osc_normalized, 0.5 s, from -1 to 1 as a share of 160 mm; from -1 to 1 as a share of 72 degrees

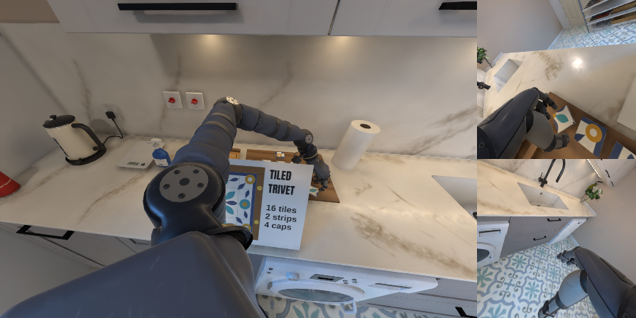R 426 -439 277, 0 0 -100, 100 0 0, 96, tips 15 -12 123, 21 106 124, 4 106 125, -13 107 122, -28 104 102. L 552 333 47, -1 0 -100, -51 86 1, 35, tips 15 -12 124, 15 -81 126, 7 -43 74, -10 -40 66, -21 -39 59. Base. Head 66 43. Camera 85 75 602, 30 67 -68, 91 -41 0

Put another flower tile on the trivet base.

[0.000, 0.000, 0.000, 0.000, 0.000, 0.000, -1.00, 0.000, 0.000, 0.000, 0.000, 0.000, 0.000, 0.000, 0.000, 0.000, 0.000, 0.000, 0.000, 0.000, 0.000, 0.000, 0.038, -0.040, -0.028, -0.001, 0.000, -0.003, 0.27, 0.000, 0.000, 0.000, 0.000, 0.000, 0.000, 0.000, 0.000, 0.000, 0.000, 0.000, 0.000, 0.000, 0.000, 0.000, 0.000, 0.000, 0.000, 0.000, 0.000]
